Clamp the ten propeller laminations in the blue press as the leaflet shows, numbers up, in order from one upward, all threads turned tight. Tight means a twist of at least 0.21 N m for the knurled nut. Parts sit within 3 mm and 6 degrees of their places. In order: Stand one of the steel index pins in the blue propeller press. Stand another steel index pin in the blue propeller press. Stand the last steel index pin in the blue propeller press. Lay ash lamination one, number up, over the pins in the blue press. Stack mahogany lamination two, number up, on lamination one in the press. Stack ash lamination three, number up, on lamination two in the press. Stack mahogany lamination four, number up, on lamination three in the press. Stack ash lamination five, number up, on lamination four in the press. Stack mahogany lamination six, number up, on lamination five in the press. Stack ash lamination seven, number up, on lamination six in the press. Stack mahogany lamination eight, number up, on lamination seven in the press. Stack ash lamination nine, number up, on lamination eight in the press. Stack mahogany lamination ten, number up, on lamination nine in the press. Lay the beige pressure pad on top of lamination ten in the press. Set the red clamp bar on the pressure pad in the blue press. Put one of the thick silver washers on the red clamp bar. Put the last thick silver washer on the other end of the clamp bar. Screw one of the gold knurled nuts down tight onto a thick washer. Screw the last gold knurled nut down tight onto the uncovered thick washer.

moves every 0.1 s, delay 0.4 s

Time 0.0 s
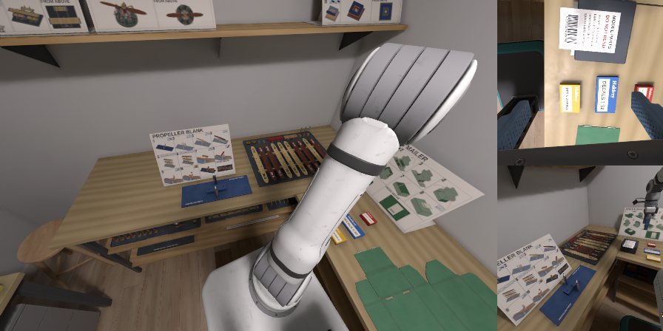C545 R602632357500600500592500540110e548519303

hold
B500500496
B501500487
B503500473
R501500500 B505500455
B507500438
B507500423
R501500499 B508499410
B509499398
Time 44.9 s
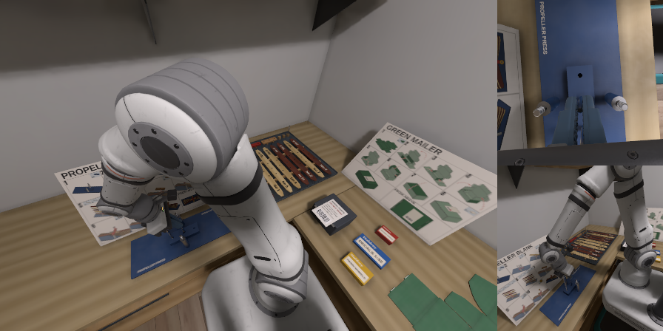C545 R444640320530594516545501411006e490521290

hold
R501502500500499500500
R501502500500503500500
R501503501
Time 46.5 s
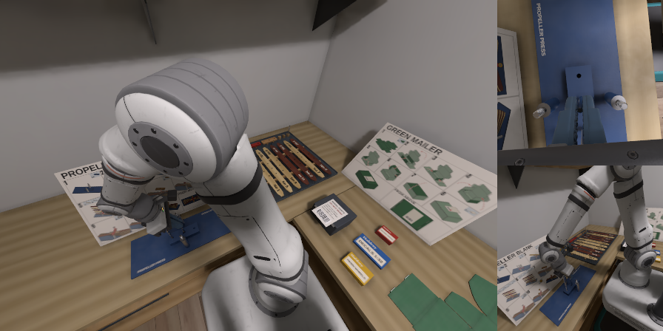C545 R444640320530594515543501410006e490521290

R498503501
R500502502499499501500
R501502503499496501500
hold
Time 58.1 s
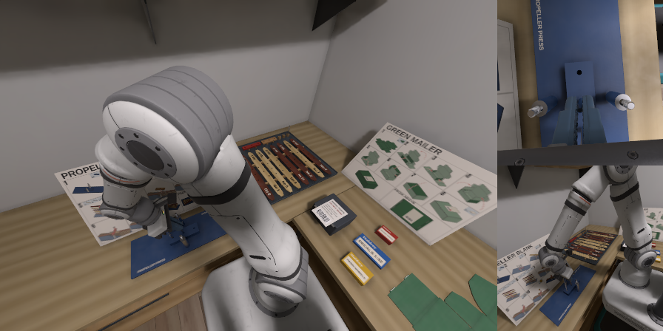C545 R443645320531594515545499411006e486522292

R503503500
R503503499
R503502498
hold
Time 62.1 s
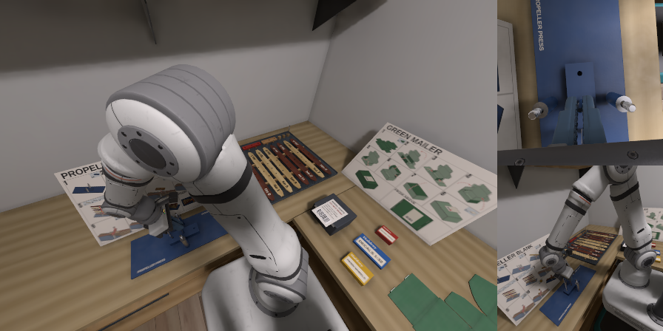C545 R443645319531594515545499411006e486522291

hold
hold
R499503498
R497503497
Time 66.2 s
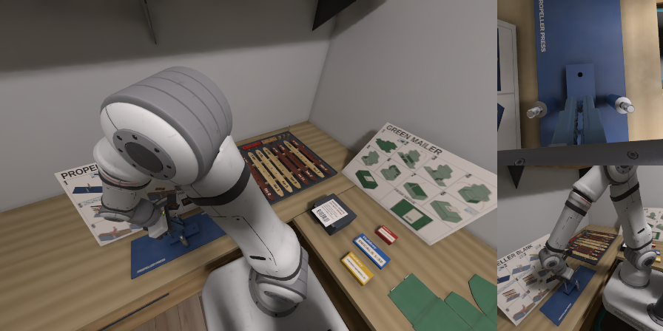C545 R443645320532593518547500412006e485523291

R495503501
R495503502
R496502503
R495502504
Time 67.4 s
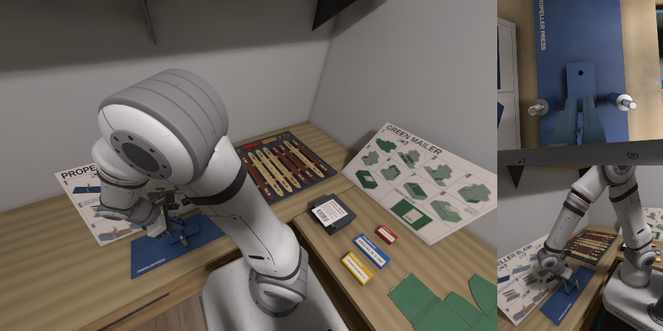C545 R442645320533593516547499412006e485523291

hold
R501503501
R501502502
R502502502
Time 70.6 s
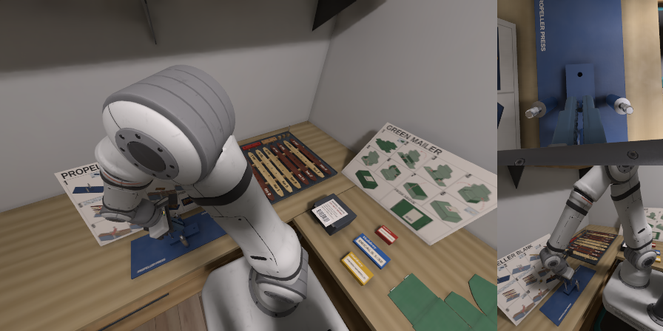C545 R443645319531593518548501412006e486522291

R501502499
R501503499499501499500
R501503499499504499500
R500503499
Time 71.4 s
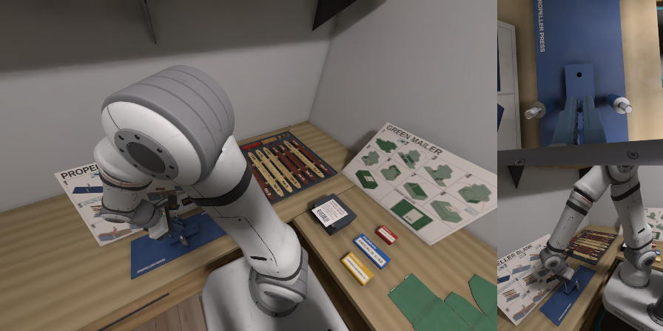C545 R443645319531593518545502411006e486522291

hold
R500500500500500500514
hold
hold
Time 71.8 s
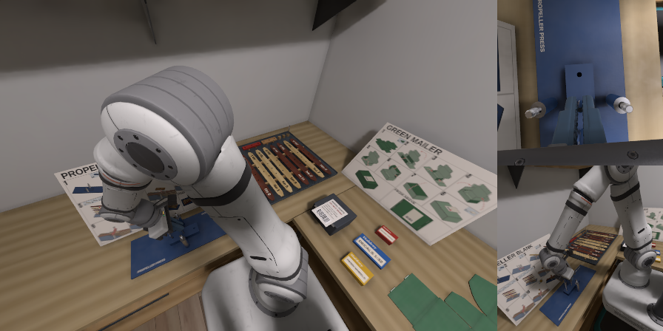C545 R443645319532593518547501412006e486522291

hold
hold
hold
R500496500
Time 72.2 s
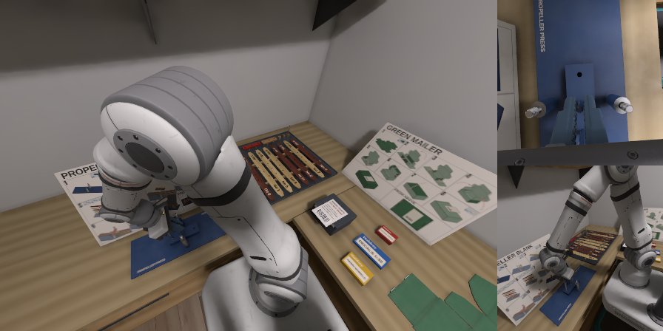C545 R443645319532593518547501412017e486522291

R500488500499501500500
R503479503499500500500
R508473510500499500500
R517474522500496500500
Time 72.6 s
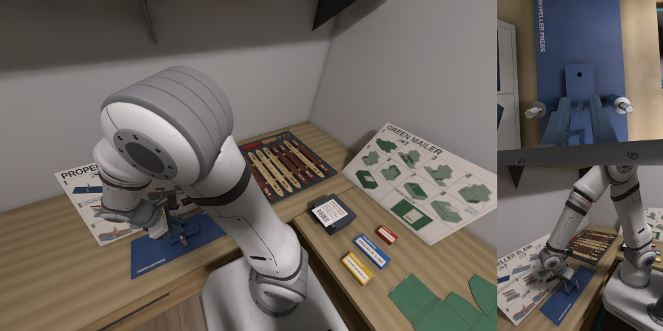C545 R443644319532593518547501412020e486522291

R529480536501493499500
R538488547501491498500
R542494552501491498500
R542498554501491499500
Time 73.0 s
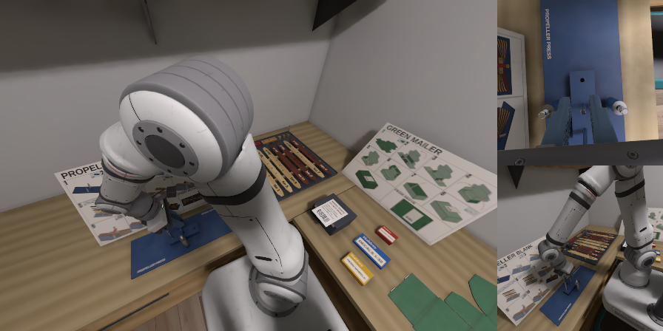C545 R446635324531593518549501413020e494519290

R544500555501490499500
R544500555501490498500
R543500554502490498500
R542499554502490498500
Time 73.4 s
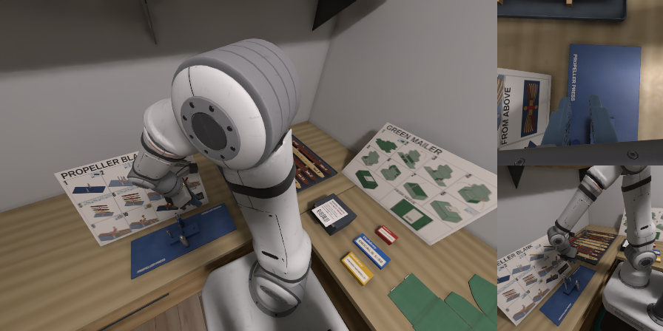C545 R462632343530593522559500419020e504517292

R543498554502490499500
R543498555501490499500
R543498555502490499500
R543498555502490499500
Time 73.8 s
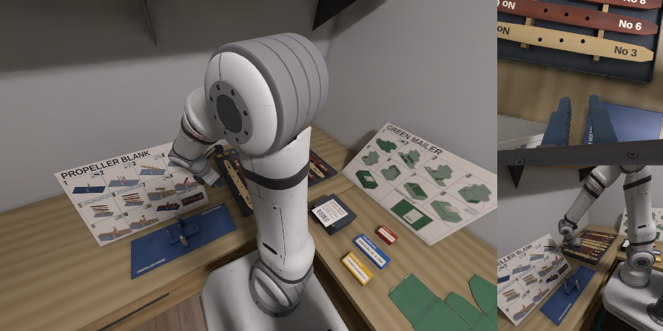C545 R480632365529592527569500428020e510516296

R543498555502490499500
R542499555501490499500
R542500555502490499500
R542500555502490499500
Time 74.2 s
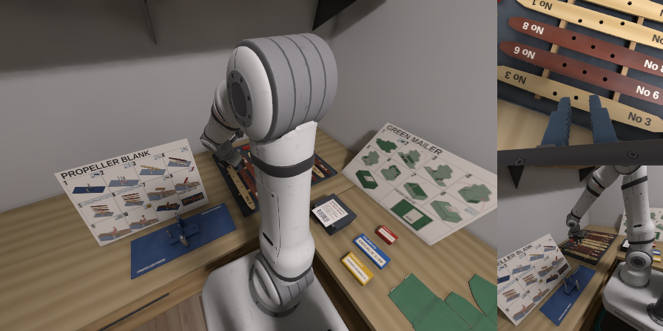C545 R497631386525591533578500438020e513517303

R543500554502490499500
R543500555502490499500
R542501555502490499500
R542501555502490499500
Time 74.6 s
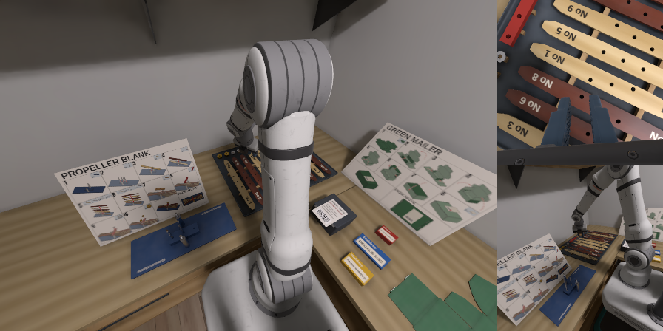C545 R514630408521590537586500449020e517520314

R542500555502490499500
R543499555502490499500
R542499555502490499500
R542499555502490500500
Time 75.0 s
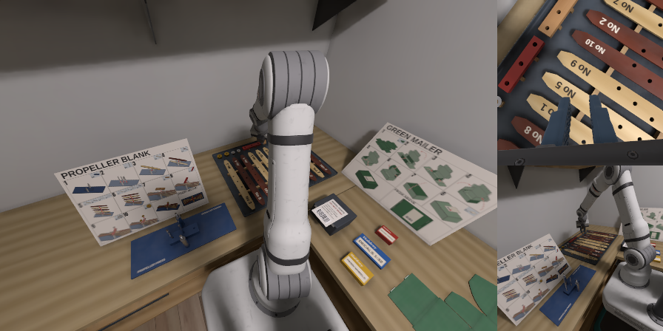C545 R531630429517590541592500462020e523526327

R542499555502490500500
R542500555502490500500
R541502555502490499500
R538507551502491500500
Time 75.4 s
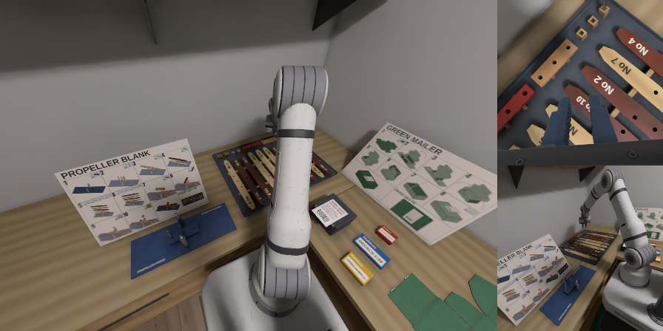C545 R548630450512589545597500474020e532536342

R534514544502492500500
R525519532502494500500
R513522518
R504517507
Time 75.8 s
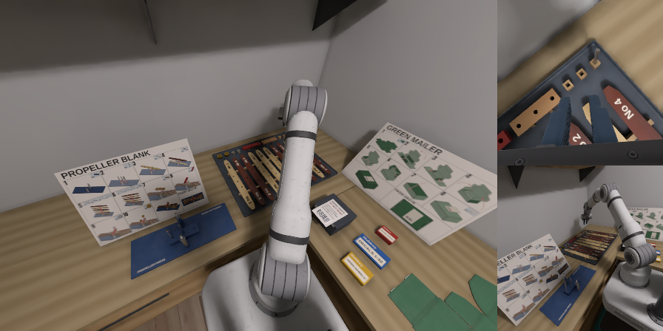C545 R565630471506588547599500488020e542552357

hold
R500502500
hold
hold
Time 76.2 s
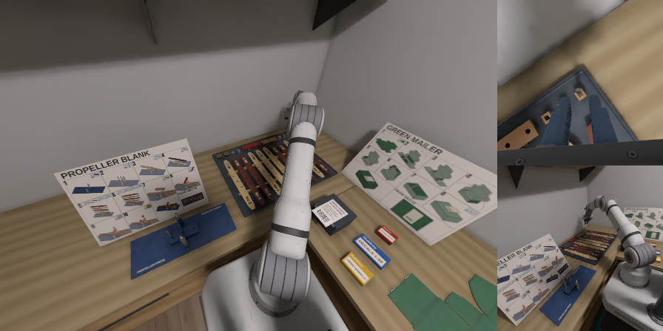C545 R572638480503587549600500493020e547565364

R499505504
R499509508501500500500
R499514510
R500513509
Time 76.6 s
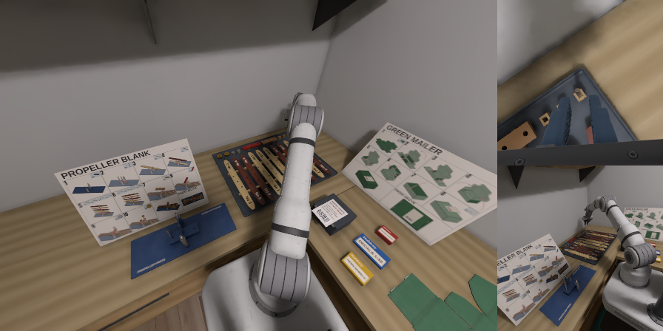C545 R572639480504587549600500493020e547565364

R500513507
R500512507
R500508505
R501504502
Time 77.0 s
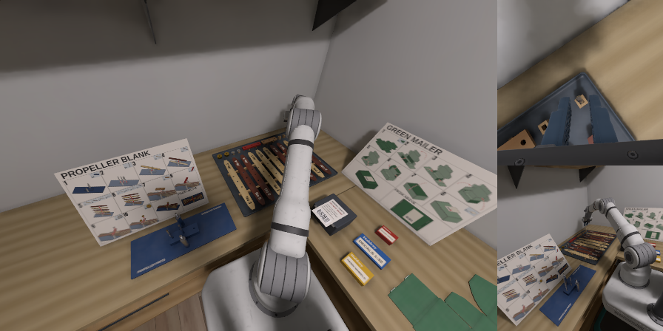C545 R572644484504587550600500493020e547570367

R501500501
hold
hold
R500500499500500500480
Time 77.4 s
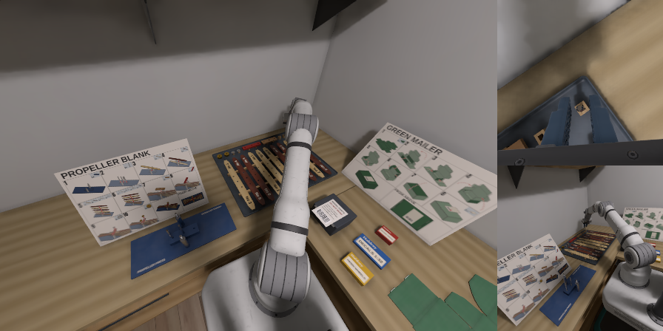C545 R571647486504587550600500493020e547574369

hold
hold
hold
hold
hold
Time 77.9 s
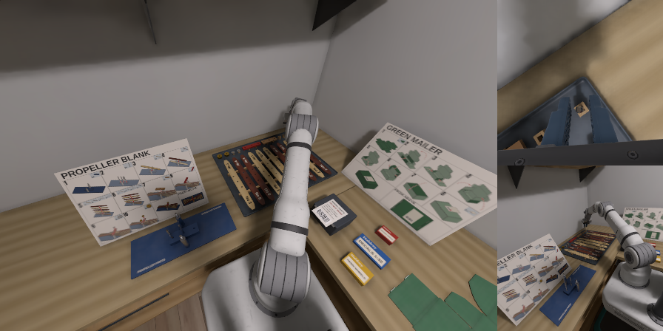C545 R572647486504587550600500493014e547574369

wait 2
R500490500
R500480500
R498470497
R494468492500501500500
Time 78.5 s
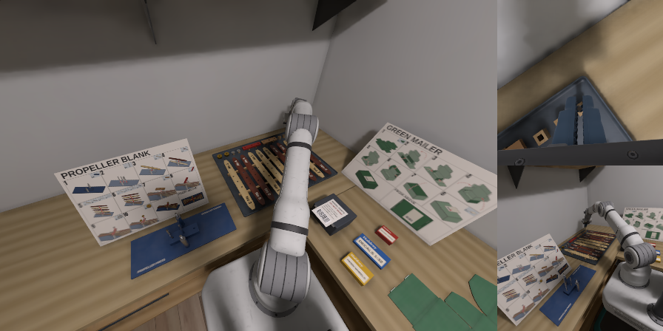C545 R572647486504587550600500493005e547574369

R484471479500504500500
R474477464500507500500
R465486451499509500500
R461493447499510500500
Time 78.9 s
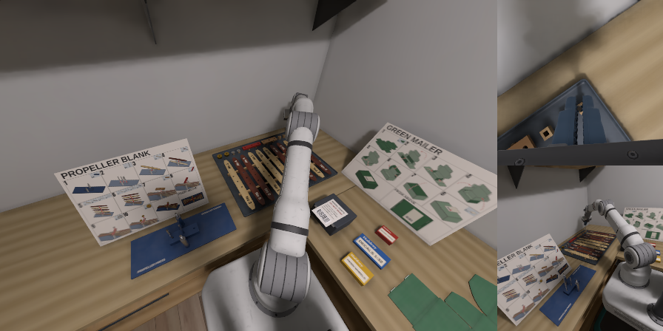C545 R570636484504587550600500492005e546569366

R460498445499510500500
R460500445499510500500
R460500444499510500500
R460501445499510500500
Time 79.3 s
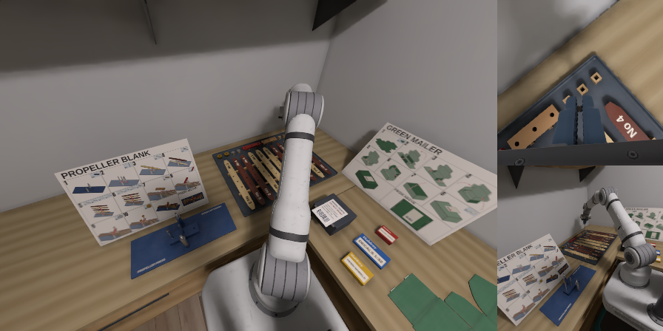C545 R558631468509586549598500481005e537547353

R460500445499510500500
R460499445499510500500
R461498445499511500500
R461498445499511500500
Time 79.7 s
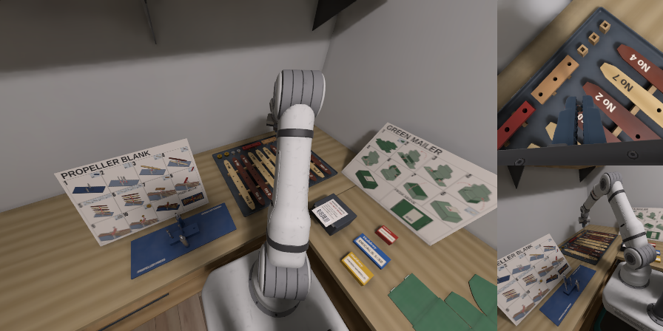C545 R540630443517586547594500466005e528532338

R460498445500510500500
R460498445500510500500
R460499445499511500500
R460499445499511500500
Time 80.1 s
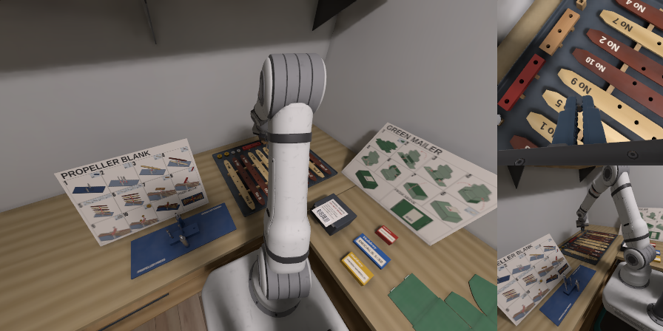C545 R524630421523587544588500453005e520524323

R460500445499510500500
R460500445499510500500
R460501445499510500500
R459501446499511500500
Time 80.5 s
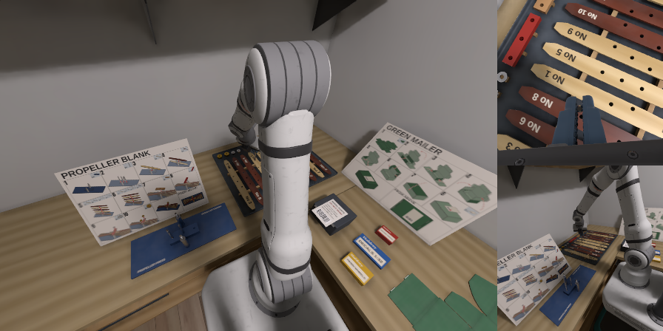C545 R508629399529586541581500441005e515519309

R459500445499511500500
R459500445499511500500
R459499444499510500500
R458499444499510501500
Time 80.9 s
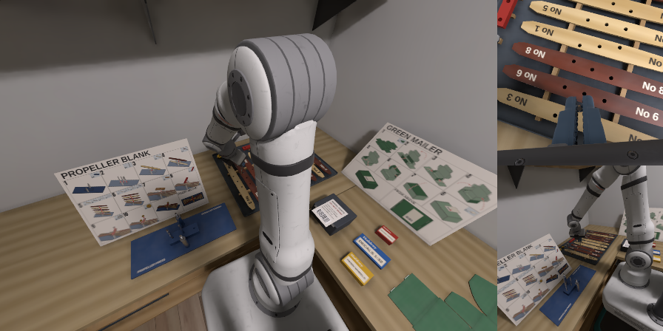C545 R494629380534586537573500432005e511517300

R458498444499511501500
R458499445499511500500
R458500445499510500500
R459503445499510500500
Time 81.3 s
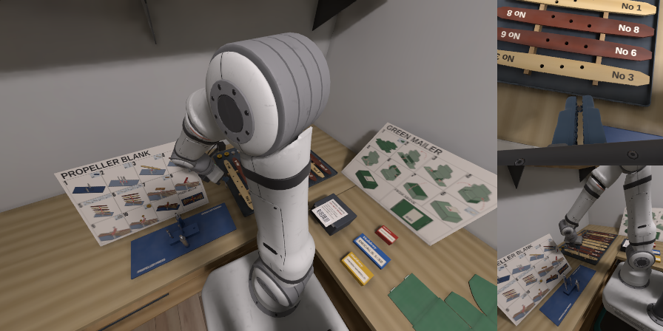C545 R478629358539586532563500422005e508516294

R463510450499509500500
R469517459499508500500
R479521475499505500500
R490520488
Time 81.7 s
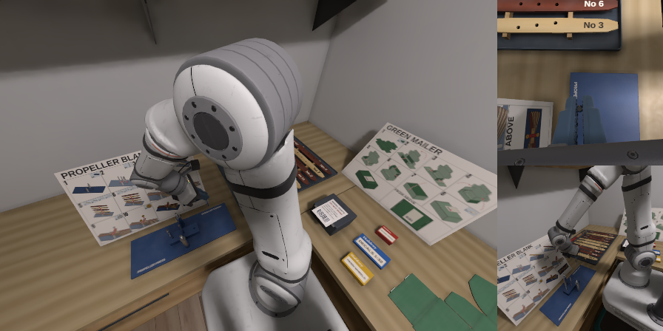C545 R459629333543587526550501413005e500517291

R497514496
R499506499499501500500
hold
hold
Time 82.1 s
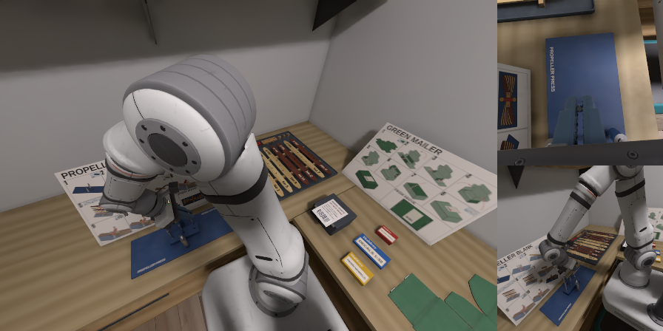C545 R453636325545587523545501411005e490521290

hold
R500501500
R500503500
R500504500
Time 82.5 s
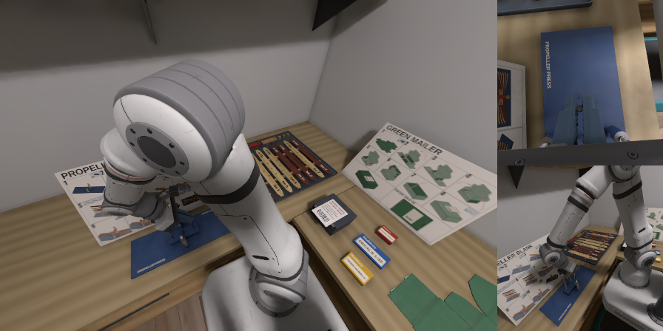C545 R453638324545587522544500410005e489521291

R500505500
R500505500
R500505500
R500505500
R500505500
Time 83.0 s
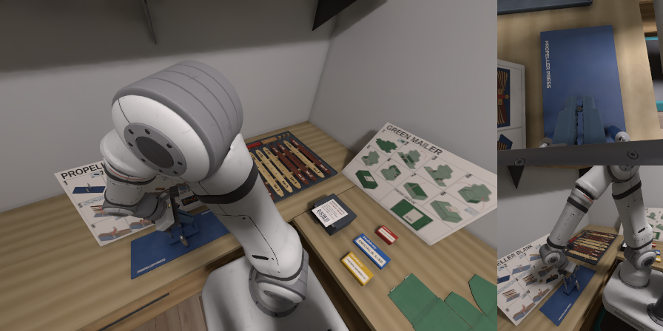C545 R453639324545587522544500410005e488521291

R500505500
R500505500
R500506500
R500506500
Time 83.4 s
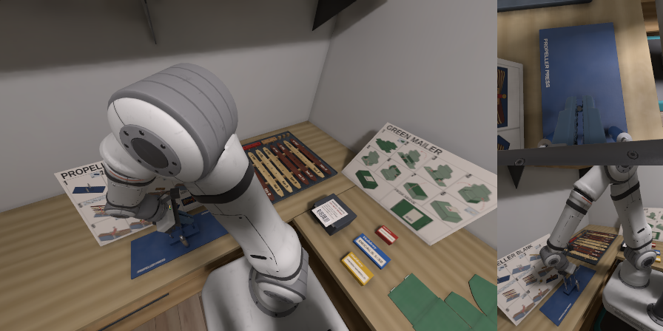C545 R452641324545587522544500410005e486522292

R500505500
R500505500
R500505500
R500505500
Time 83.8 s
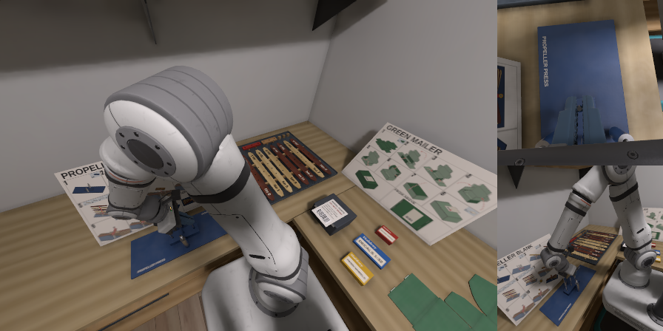C545 R452643324545587522544500410005e485523292

R500504500
hold
R500500500
hold
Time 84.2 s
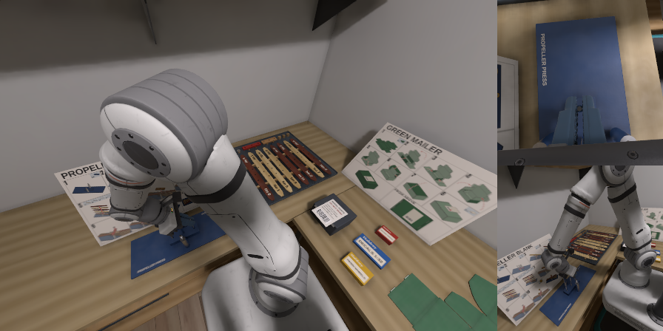C545 R453645324545587522544500410005e483524293

hold
hold
hold
hold
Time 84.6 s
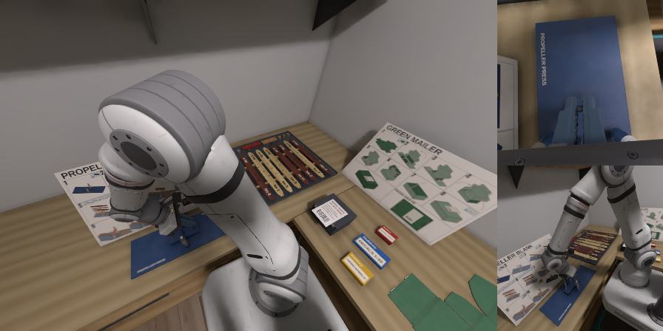C545 R452646324545587522544500410005e483524293

R500500500500500500514
hold
hold
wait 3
R500496500
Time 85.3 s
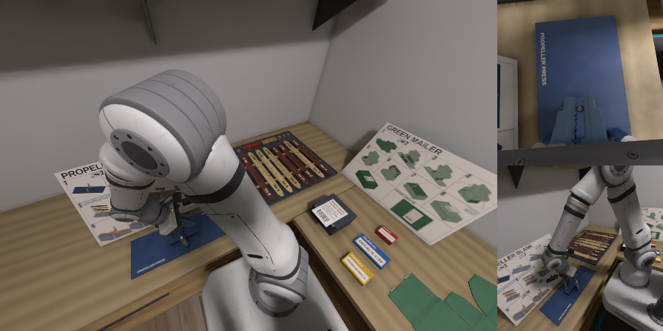C545 R452646324545587522544500410019e483524293

R500489500
R501479501
R504470504500498501500
R510469512499494501500
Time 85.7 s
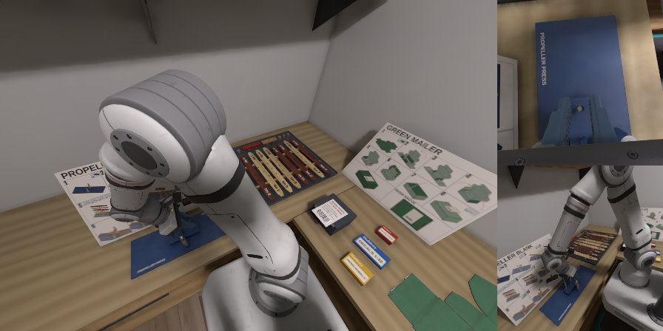C545 R453645324545587522544500410019e484524292

R520478524499487502500
R530490536498481503500
R537500545497477504500
R541505549497475504520
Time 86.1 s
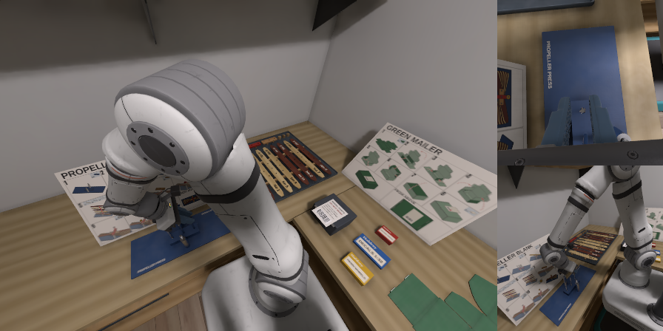C545 R455634327542588524549500413019e492520291

R542507551497474503500
R542505550497473502500
R542504548497473502500
R542504545497473502500
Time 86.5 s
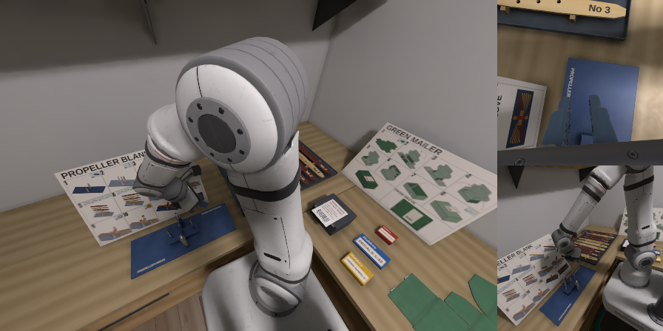C545 R468634343530590530571500429019e507516290

R543505542497473502500
R543506538496474501500
R541507532497477500500
R537506528497479500500
